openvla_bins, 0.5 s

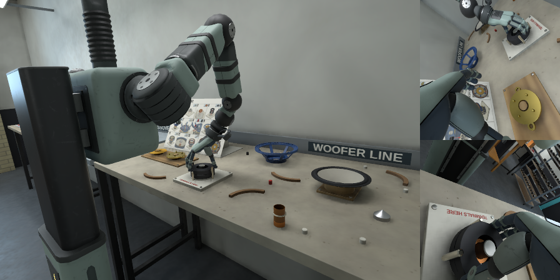R -29 100 885, 8 97 22, -100 9 -1, 81, tips 12 -10 103, 17 85 105, 3 86 105, -11 84 103. L -210 -69 1120, 8 97 24, -92 -3 39, 81, tips 13 31 90, 18 -110 90, 3 -110 91, -11 -105 91. Base. Camera 351, -7 -97 -23

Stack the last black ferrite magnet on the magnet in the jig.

128 128 128 128 128 128 255 129 95 127 129 144 126 127 142 128 127 133 127 133 139 128 128 167 136 255 128 118 136 128 137 135 128 136 135 128 136 134 128 128 128
